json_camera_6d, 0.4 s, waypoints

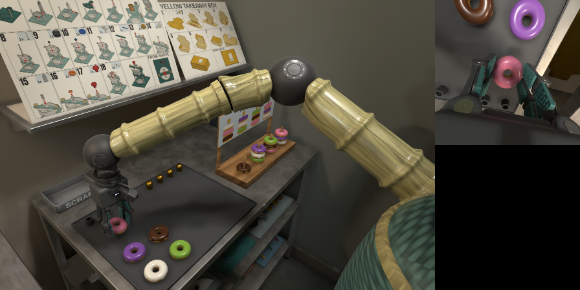R -285 219 778, -4 87 49, -63 36 -69, 48. Base. Camera 647, 4 -87 -49
{"arm": {"position": [-0.285, 0.219, 0.778], "rotation": [0.772, 0.333, -0.541, -0.634, 0.356, -0.686], "gripper": 0.048}, "base": [0.000, 0.000, 0.000]}

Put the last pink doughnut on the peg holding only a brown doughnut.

{"arm": {"position": [-0.160, 0.139, 0.833], "rotation": [0.772, 0.332, -0.542, -0.635, 0.355, -0.687], "gripper": 0.048}, "base": [0.000, 0.000, 0.000]}
